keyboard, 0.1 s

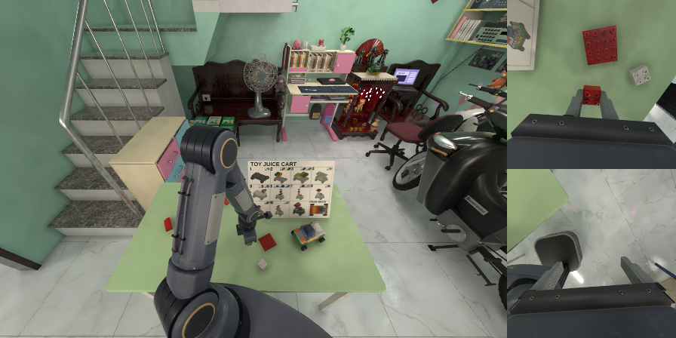R 504 491 -34, 0 100 1, 87 1 -50, 110. L -23 728 341, 0 100 0, 24 0 -97, 31. Base. Camera 1505, 0 68 74, 100 0 0

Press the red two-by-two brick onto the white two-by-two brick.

L> d25 r12 w3 q1 x11
